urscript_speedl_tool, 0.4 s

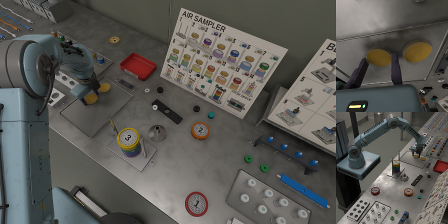R -293 642 476, 0 100 0, 55 0 84, 54. Base. Camera 664, 3 86 52, 100 -4 0

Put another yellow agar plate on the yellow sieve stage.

speedl(in_tool([-0.023, -0.005, -0.132, 0.00, 0.00, 0.00]), a=5)
rq_move(76)
set_base([0.000, 0.000, 0.000])
